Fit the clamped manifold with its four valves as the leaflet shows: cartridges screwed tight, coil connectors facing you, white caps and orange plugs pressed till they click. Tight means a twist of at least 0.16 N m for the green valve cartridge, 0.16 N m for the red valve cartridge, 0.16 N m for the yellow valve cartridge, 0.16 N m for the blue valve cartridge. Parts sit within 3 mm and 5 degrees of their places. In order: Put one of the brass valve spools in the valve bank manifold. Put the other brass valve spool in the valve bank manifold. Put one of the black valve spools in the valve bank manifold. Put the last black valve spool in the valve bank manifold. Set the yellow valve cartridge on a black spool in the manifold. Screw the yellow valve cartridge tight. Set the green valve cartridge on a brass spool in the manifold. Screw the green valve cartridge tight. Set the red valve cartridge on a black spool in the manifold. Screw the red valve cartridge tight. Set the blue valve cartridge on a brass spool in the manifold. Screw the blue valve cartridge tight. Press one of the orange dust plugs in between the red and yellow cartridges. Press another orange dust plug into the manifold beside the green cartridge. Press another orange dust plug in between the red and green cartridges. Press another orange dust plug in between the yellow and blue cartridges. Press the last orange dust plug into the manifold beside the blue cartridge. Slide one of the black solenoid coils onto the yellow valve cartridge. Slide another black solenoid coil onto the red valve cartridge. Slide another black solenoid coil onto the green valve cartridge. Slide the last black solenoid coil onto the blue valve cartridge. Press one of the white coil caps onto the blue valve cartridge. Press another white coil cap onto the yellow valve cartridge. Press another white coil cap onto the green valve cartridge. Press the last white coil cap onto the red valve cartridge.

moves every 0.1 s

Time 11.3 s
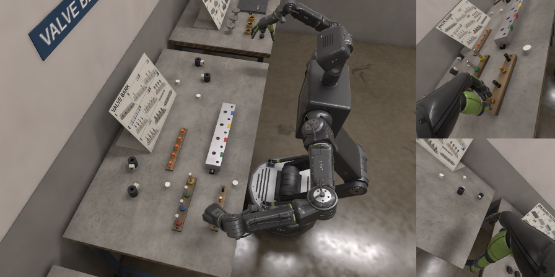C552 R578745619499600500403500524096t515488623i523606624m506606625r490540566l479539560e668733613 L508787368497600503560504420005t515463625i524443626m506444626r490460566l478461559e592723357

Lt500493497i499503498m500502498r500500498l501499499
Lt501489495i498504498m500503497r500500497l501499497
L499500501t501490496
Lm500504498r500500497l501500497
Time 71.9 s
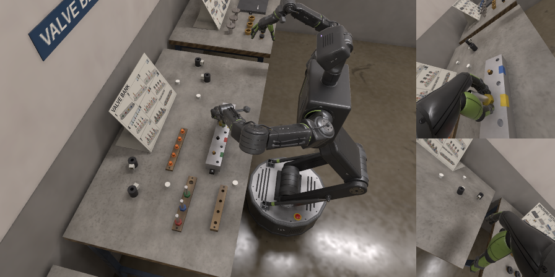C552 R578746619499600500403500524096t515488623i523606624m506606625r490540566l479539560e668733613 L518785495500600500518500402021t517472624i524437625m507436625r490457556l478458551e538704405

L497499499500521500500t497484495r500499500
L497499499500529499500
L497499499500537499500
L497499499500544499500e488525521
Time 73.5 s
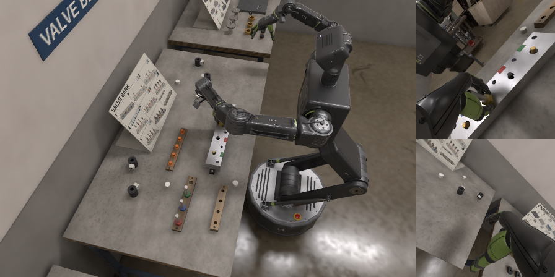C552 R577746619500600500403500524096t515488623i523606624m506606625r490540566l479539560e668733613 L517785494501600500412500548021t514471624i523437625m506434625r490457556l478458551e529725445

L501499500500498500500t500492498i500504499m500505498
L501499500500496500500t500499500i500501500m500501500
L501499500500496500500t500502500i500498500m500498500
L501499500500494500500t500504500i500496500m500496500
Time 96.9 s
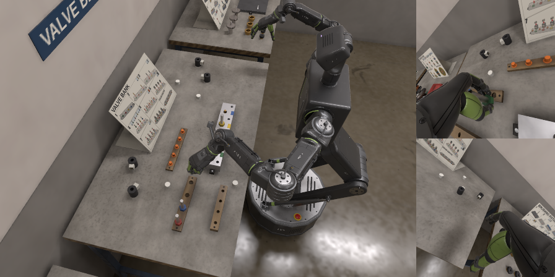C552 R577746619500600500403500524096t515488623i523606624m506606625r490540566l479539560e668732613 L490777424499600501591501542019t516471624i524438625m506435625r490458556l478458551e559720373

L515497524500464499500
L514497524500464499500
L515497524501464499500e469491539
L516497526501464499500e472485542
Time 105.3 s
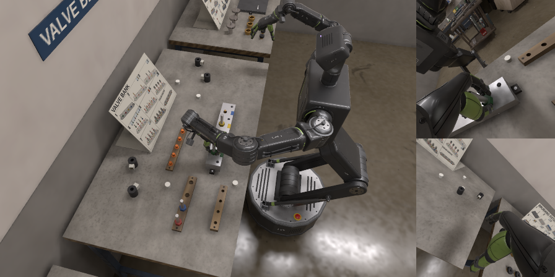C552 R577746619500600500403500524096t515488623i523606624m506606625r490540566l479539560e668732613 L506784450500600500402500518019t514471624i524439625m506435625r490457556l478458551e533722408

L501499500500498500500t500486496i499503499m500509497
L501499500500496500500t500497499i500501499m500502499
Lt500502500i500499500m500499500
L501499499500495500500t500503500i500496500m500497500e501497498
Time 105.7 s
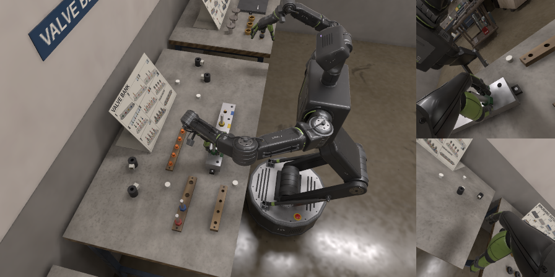C552 R577746619500600500403500524096t515488623i523606624m506606625r490540566l479539560e668732613 L506784450500600500401500515021t514472624i524438624m506434625r490457556l478458551e533722408

L501499499500477500500t500506500i500492500m500494500r500501501l500500501e505498488
L500500499500456501500t500507500i500489500m500492500r500502503l501502503
L500500499501447500500t501505500i500490500m500495500r500503504l501503504e516504465
L501499498501446500500i500496501r500501506l500501504
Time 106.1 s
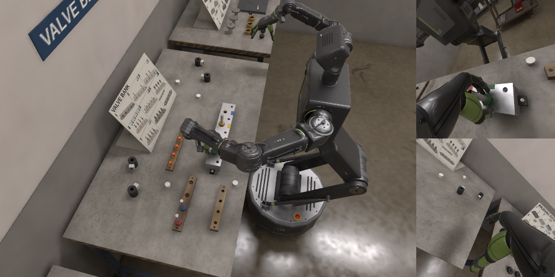C552 R577746619500600500403500524096t515488623i523606624m506606625r490540566l479539560e669732612 L506785450500600500408500461037t514479624i524427625m506427625r490459559l479460554e537722398

L501498498501445500500r500501505l500501503e526499458
L501499499501445501500r500501503
L500499499500445501500r500500502l500500502e533496461
L500499499501446500500r500500502l500500502
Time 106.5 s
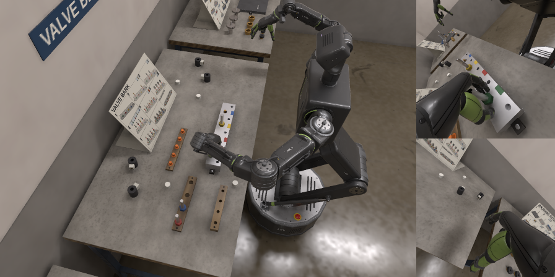C552 R577746619500600500403500524096t515488623i523606624m506606625r490540566l479539560e668732612 L506785450500600499466499406038t515480624i524427626m506427625r490460564l478461557e549721381

L501498500501451501500e529495473
L501498500501457501500r500500502l501500502e523491481
L500499500501461501500
L500500499500464501500
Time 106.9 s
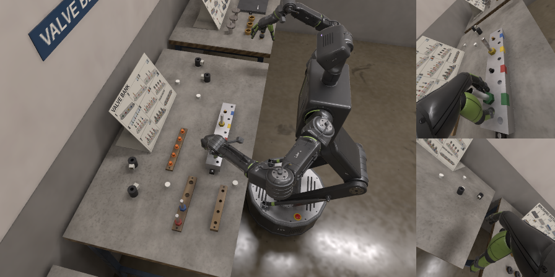C552 R577746619499600500403500524096t515488623i523606624m506606625r490540566l479539560e669732612 L507784450500600500532500405038t515480624i524427626m506427625r490460566l479461559e560718372

L500500499500467500500
L500499500501467500500e505502497
L500499500501466501500e502509498
L500499500500464501500e497511500
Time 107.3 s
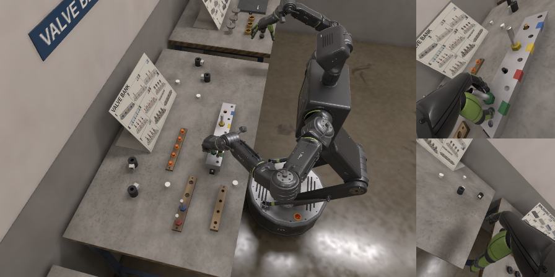C552 R577746619500600500403500524096t515488623i523606624m506606625r490540566l479539560e668732613 L507785450500600500573500432038t515480624i524427626m506427625r490460566l479461560e563719370

L499498500500462501500
L498499500501459501500
L498499500501455500500
L499499501501451500500
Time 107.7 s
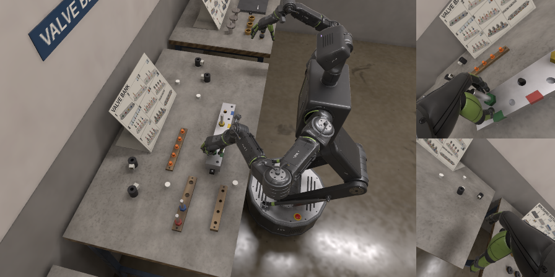C552 R577746619499600500403500524096t515488623i523606624m506606625r490540566l479539560e668732613 L507784450500600500599500487038t515480624i524427626m506427625r490460566l479461560e556720375

L500499501500448500500e463492539
L500500501500446500500
L500500500500445500500e467496548
L501501500500444499500e472496547
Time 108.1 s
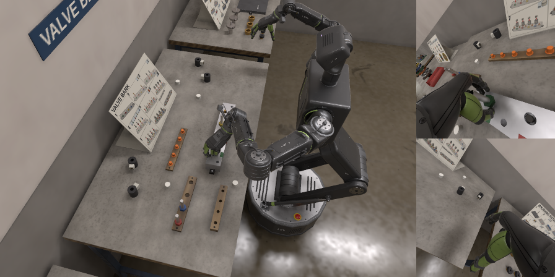C552 R577746619500600500403500524096t515488623i523606624m506606625r490540566l479539560e668732612 L506784451499600501578500562038t515480624i524427626m506427625r490460566l479461560e541718393

L502500500500445498500e479484546
L502500500500445498500e485476544
L501499500500445499500e490478539
L501498500500457499500e494485529
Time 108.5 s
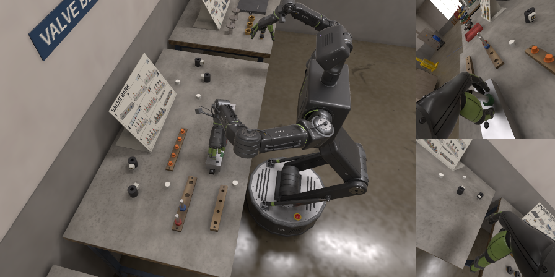C552 R577746619500600500403500524096t515488623i523606624m506606625r490540566l479539560e668732612 L507785451500600500508500600038t515480624i524427626m506427625r490460566l479461560e534711411

L500498499500479500500
hold
hold
L501500499
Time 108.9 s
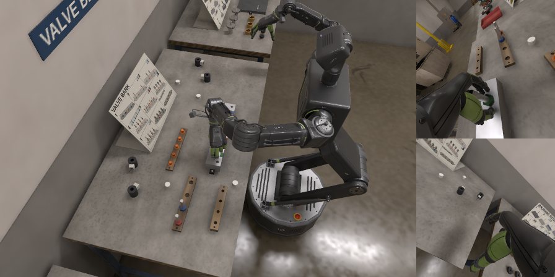C552 R577746619500600500403500524096t515488623i523606624m506606625r490540566l479539560e668732613 L507784451499600500489500599038t515480624i524427626m506427625r490460566l479461560e534709414

L501500500500501499500t500496501i500505500m501504501
L500500500500503500500
L500500499500504500500t500496500i500506500m500505500
Lt500495500i500506500m500506500
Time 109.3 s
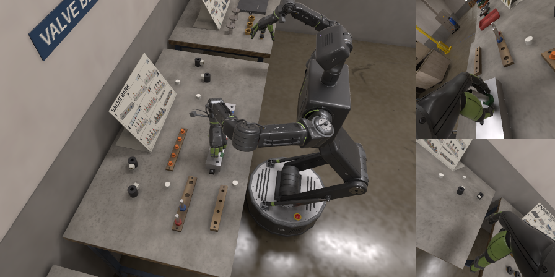C552 R577746619500600500403500524096t515488623i523606624m506606625r490540566l479539560e668732613 L507785451500600500493500600030t515476625i524432626m506431626r490460566l479461560e534709414

Lt500495500i500506500m500506500
Li500506500m500505500
Lt500499500i500502500m500501500
Lt501492498i499504498m500503498r500500499l500500499
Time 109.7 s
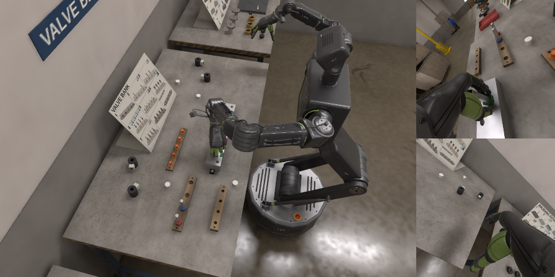C552 R577746619500600500403500524096t515488623i523606624m506606625r490540566l479539560e668732613 L507785451500600500493500600024t515475625i524436626m506435626r490460566l479461560e534709413

L500500499500512500500t501485496i499507497m500506497r500500497l500500497
L500500499500534500500t502481494i498509497m499509496e506491489
L500499499500549501500r500500497l501500497
L500498498500554501500t501483495i498509498r500500497l501499498
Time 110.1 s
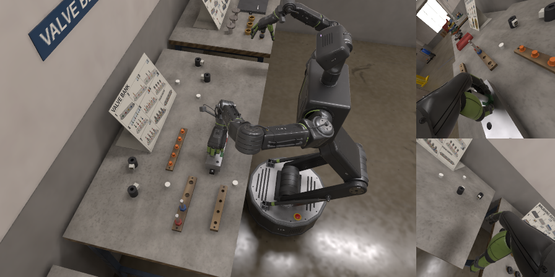C552 R577746620500600500403500524096t515488623i523606624m506606625r490540566l479539560e668732613 L507785451500600500545500589021t516472624i523437625m505436625r490460563l479460556e536706409

L500498498500555500500r500500497l501499498
L500498498499555500500r500500497l500500498
L499499498499555501500e526515451
L499498497500554501500t500482495r500500497l500500498e533524445
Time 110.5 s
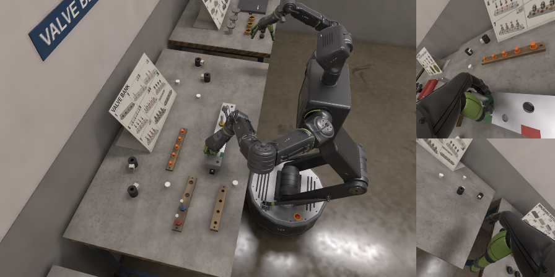C552 R577746619499600500403500524096t515488623i523606624m506606625r490540566l479539560e668732613 L507785451501600500596500527021t516473624i523438625m505437625r490460560l479460554e545709390

L499498496500552500500
L498499496499549500500
L498499496500545500500t498482495m501507498r500499498l500499498
L498499496500539500500e521503482
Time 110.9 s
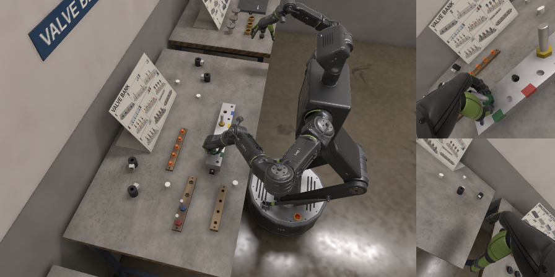C552 R578746619499600500403500524096t515488623i523606624m506606625r490540566l479539560e668732612 L507785451501600499590499456021t517473624i524437626m506436625r490460557l479459552e558716374

L498500496500535500500
L498500497500533499500r499498499l500499500
L498500497500532499500
L498500496501531499500e499511499
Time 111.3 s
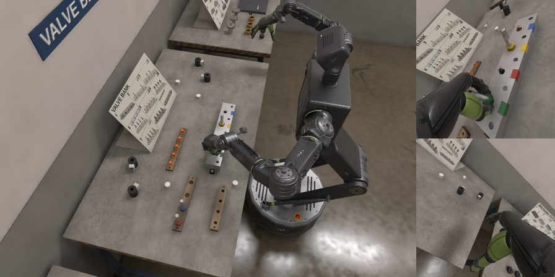C552 R578746619499600500403500524096t515488623i523606624m506606625r490540566l479539560e668732613 L507785451500600499558499419021t516472624i524437626m507436625r490458556l478458551e561716371

L498500496501531499500e496512501
L498500497500533499500e491509505
L498500498500536499500t497484495r500499500
L498499498500540499500
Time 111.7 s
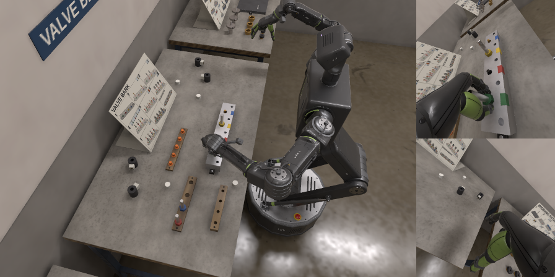C552 R578746619499600500403499524096t515488623i523606624m506606625r490540566l479539560e668732612 L507785451499600499510499401021t516472624i524436626m507435626r490457556l478458551e558720373

L498499498500545499500
L498499498500550499500e470502530
L498499499500553499500
L498499499500555499500
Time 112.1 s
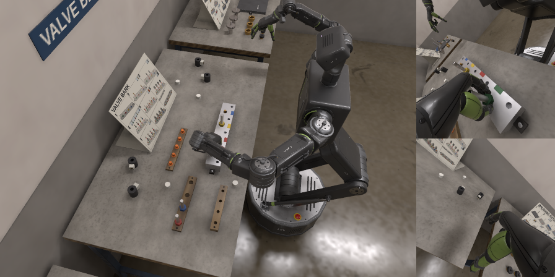C552 R578746619500600500403500524096t515488623i523606624m506606625r490540566l479539560e668733613 L507785451499600500439499421021t514471624i524436626m507435626r490457556l478458551e546722385

L499499499500555499500e469501544
L499499500499555499500m499510496
L499499500499555499500e479498542
L500499500499554500500
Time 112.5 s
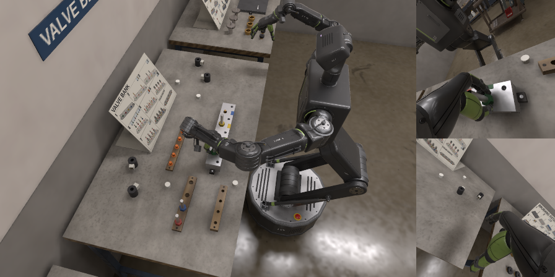C552 R577746619500600500403500524096t515488623i523606624m506606625r490540566l479539560e668732612 L506785450500600501400500491020t513472624i524437626m506435625r490457556l478458551e536722402

L500499500499540500500e490497525
L500499500499518499500
Lt501484495i499508497
L501499500500500500500
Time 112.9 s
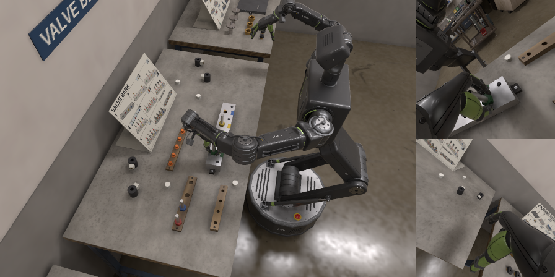C552 R577746619500600500403500524096t515488623i523606624m506606625r490540566l479539560e668732612 L506785450500600500402500518020t513472624i524438625m506436625r490457556l478458551e533722408

L501499500500500500500
Lt502484496i499507498m500508497
L500499500500499500500t501492498i499503499m500504499
L500499500500497500500t500501500i500499500m500499500
L500499500500496500500t500503500i500498500m500498500
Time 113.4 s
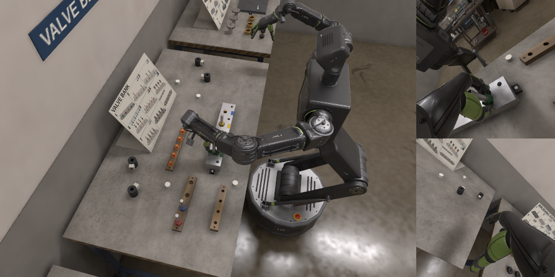C552 R577746619500600500403500524096t515488623i523606624m506606625r490540566l479539560e668732612 L506785451500600500401500515023t514473624i524436625m506434626r490457556l478458551e533722409

Lt500505500i500496500m500496500
L501499499500485501500t500508500i500491500m500493500r500501502l500501502
L501499499500464501500t501505500i499490500r500503504e508501479
L501499498501450500500r500502506l501502505
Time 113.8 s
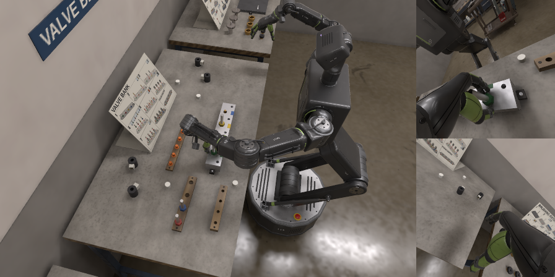C552 R577746620500600500403500524096t515488623i523606624m506606625r490540566l479539560e668732612 L506785451499600499402499479038t514480624i524426626m506427626r490459559l478459553e535722404

L500499498501445500500t501500500i500499500r500501505l500501504e518500463
L500499498501445500500r500500504l500500503
L501498499501445500500i500502500l500500502e529499457
L501498499501445500500r500500502
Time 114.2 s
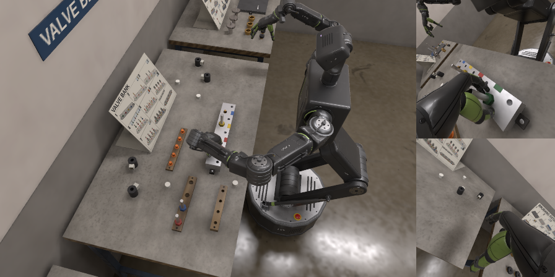C552 R577746619500600500403500524096t515488623i523606624m506606625r490540566l479539560e668732613 L506785451500600499449499414038t515480624i524427625m506427626r490460564l478460557e544722387

L501499499501444501500r500500502l500500501e534495462
L501499499501448501500l500500501
L501498499501455501500e525493478
L500499499500459501500
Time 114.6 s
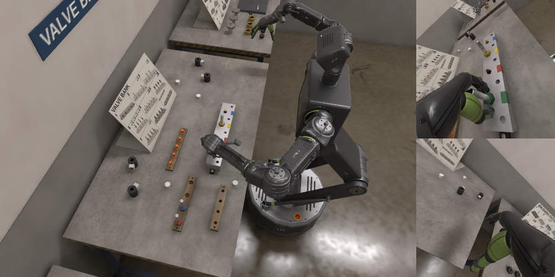C552 R577745619499600500403500524096t515488623i523606624m506606625r490540566l479539560e668732613 L506785451500600499520499402038t515480624i524427625m506427626r490460566l478460558e557720374

L500499500501463500500e515489490
L500500500501466500500l501501501
L500499500500468500500e507502494
L501499500500467500500e503511496
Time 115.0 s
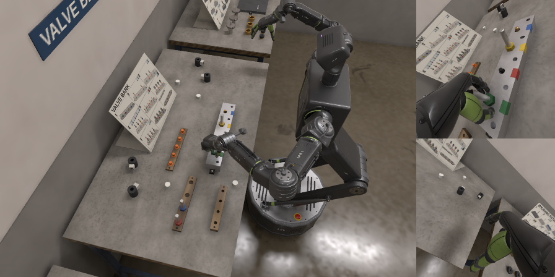C552 R577746619499600500403500524096t515488623i523606624m506606625r490540566l479539560e668732613 L507785451501600499565499424038t515480624i524427625m506427626r490460566l479461559e562717371

L500500499500464501500e498513500
L498499499501463501500
L498498500501460501500
L499498501501456501500
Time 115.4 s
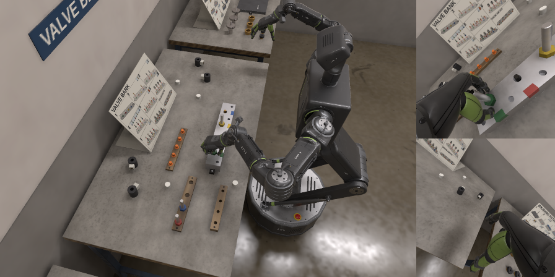C552 R577746619500600500403500524096t515488623i523606624m506606625r490540566l479539560e668732612 L507785451500600500596500471038t515480624i524427625m506427626r490460566l479461559e559721372

L500499501501453501500
L500499501500449500500e464492538
L500500500500446499500
L500499500500445500500e466496546
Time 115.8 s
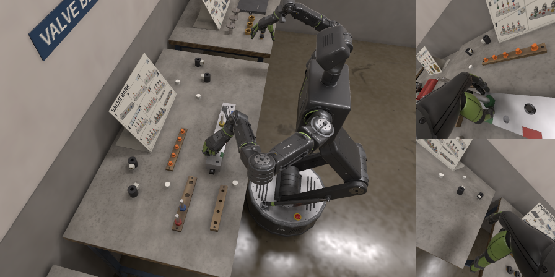C552 R577746619500600500403500524096t515488623i523606624m506606625r490540566l479539560e668732613 L506785451500600501589500546038t515480624i524427625m506427626r490460566l479461559e545719387

L501500500500445499500e471499545
L501500500500444499500e476489547
L501500500500445499500e483476546
L501499500500445499500e489473542
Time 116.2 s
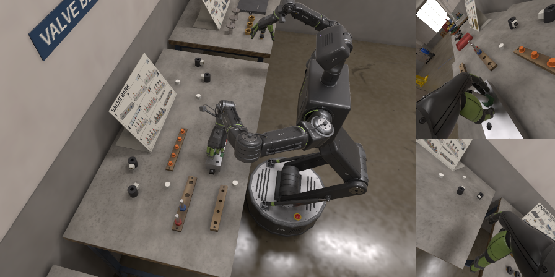C552 R577746619500600500403500524096t515488623i523606624m506606625r490540566l479539560e668732612 L506785451499600500526500597038t515480624i524427625m506427626r490460566l479461559e535714405

L501498500500450499500e493481534
L500498500500470499500
hold
L501500498
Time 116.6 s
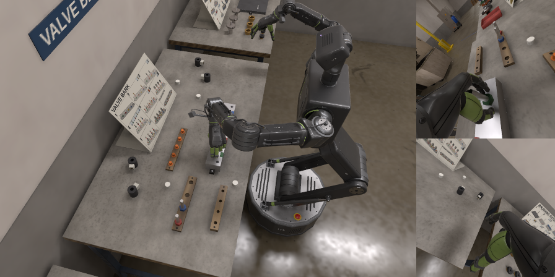C552 R577746619500600500403500524096t515488623i523606624m506606625r490540566l479539560e668732613 L506784451500600500489500599038t515480624i524427625m506427626r490460566l479461559e534709414

hold
hold
Li500501500m500502500
L501499499500502500500t500495500i500505500m500506500
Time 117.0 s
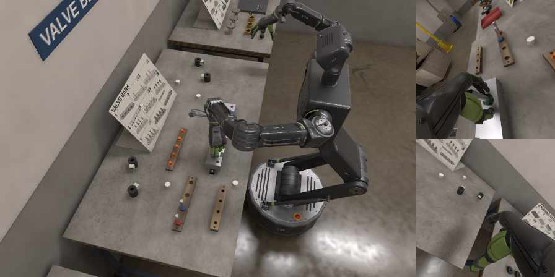C552 R577746619500600500403500524096t515488623i523606624m506606625r490540566l479539560e668732613 L506785451500600500489500599037t515480624i524428625m506428626r490460566l479461559e534709414

L501500499500504500500i500505500
Li500505500m500506500
Lt500496500i500505500m500506500
Li500505500m500501499
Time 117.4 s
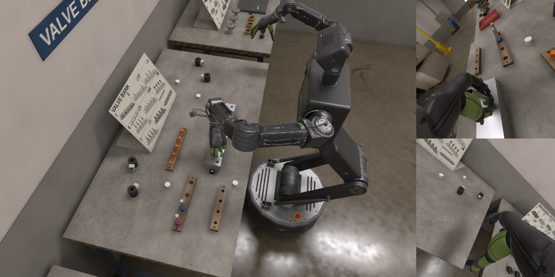C552 R577746619500600500403500524096t515488623i523606624m506606625r490540566l479539560e668732613 L506785451500600500493500600025t515474624i524434626m506434626r490460566l479461559e534709414

L500500499t500496500i500506500m500500499
Lt501498500i500502500m500504499
L500500499500504500500t501492498i499504498m500508498r500500498l500500499
L500500499500523500500t501489497i499506498m500509498r500500497l501500497
L499499499500544500500t501487496i499507497m500508497e508489483
